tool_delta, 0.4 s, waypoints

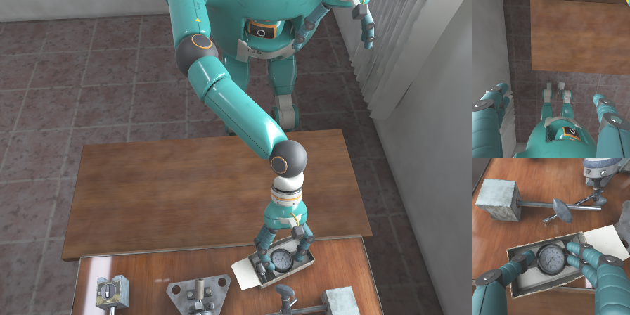R 99 744 213, 2 82 -57, -97 -12 -21, 50, tips 0 -35 145, 12 32 147, -12 33 147. L 199 476 590, 0 100 0, -100 0 -7, 126, tips 0 75 145, 12 -74 147, -12 -74 147. Camera 789, 0 84 54, 100 0 0

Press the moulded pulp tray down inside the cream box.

R508504488501500500501t500500500i500500500m500500500 L500500500
